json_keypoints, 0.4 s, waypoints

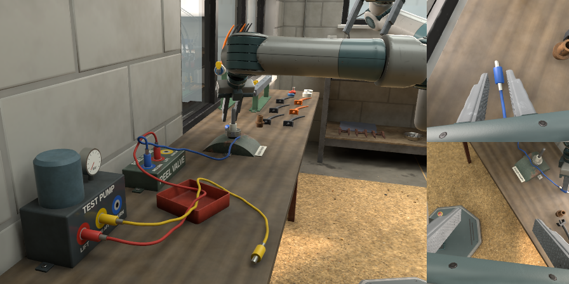R 358 -53 381, 14 49 -86, 97 -26 1, 128. L 763 130 57, 39 -31 -87, -62 -79 0, 31. Camera -134 1295 438, 61 -73 -31, -76 -64 1
{"right": {"points": [341.6, -111.6, 484.8, 286.9, -33.8, 380.7, 429.8, -72.2, 382.1]}, "left": {"points": [716.0, 166.8, 161.6, 746.9, 109.9, 57.5, 778.4, 150.1, 57.4]}}

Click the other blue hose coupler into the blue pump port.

{"right": {"points": [341.9, -111.8, 484.6, 287.1, -34.0, 380.6, 430.1, -72.4, 381.9]}, "left": {"points": [723.7, 158.2, 123.1, 755.7, 102.0, 18.9, 786.9, 142.4, 19.1]}}
